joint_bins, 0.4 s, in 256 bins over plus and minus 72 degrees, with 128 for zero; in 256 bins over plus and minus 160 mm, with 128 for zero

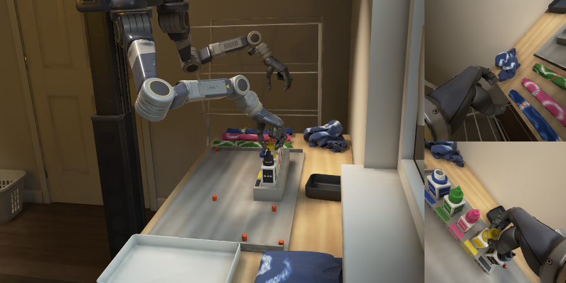R joints 55 55 -103 98 31 -53 38, 493 -129 160, 0 1 -100, 94 34 0, 22, tips 15 27 124, 24 64 125, 6 63 125, -10 43 56, -22 42 51. L joints 87 50 -69 84 67 -70 -32, 463 459 227, 0 0 -100, -97 26 0, 60, tips 15 -9 124, 24 -84 125, 7 -84 125, -10 -40 66, -22 -39 60. Torso joints 735. Base. Camera 652 -1601 674, -22 92 -32, 97 22 -5

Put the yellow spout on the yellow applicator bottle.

127 125 129 127 123 125 133 18 128 129 127 128 128 128 128 128 128 128 128 128 128 128 128 128 128 128 128 128 128 128 159 128 128 128 128 128 128 128 128 128 128 128 128 128 128 128 128 128 128 128
